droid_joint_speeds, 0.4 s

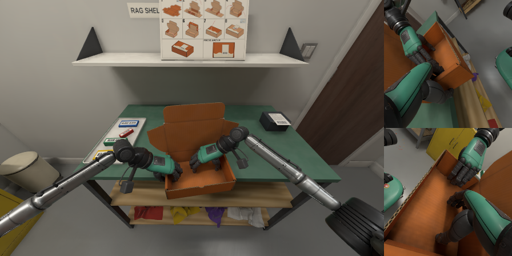R joints 43 34 -46 98 77 -75 -53, 450 -55 836, 4 2 -100, -6 100 1, 81, tips 15 -4 124, 21 92 125, 4 93 125, -12 95 122, -27 95 107. L joints 33 49 -43 117 71 -66 -35, 400 99 840, 7 2 -100, -17 98 0, 21, tips 16 -40 123, 21 -71 124, 4 -80 125, -13 -79 122, -27 -88 110. Torso joints 258. Base. Head 0 33. Camera 133 2 1322, 78 0 -63, 0 -100 0

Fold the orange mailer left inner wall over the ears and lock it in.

[0.00, 0.00, -0.01, 0.01, -0.01, 0.00, 0.02, 0.18, 0.000, 0.000, 0.000, 0.000, 0.000, 0.000, 0.000, 0.000, 0.000, 0.000, 0.000, 0.000, 0.000, 0.000, 0.000, -0.01, 0.01, 0.01, 0.01, 0.01, 0.01, -0.01, 0.65, -0.005, 0.083, 0.015, 0.000, 0.013, 0.002, 0.000, 0.030, 0.002, 0.000, 0.024, 0.000, -0.001, 0.043, 0.001, 0.000, 0.000, -0.002, -0.006, 0.00, 0.00]
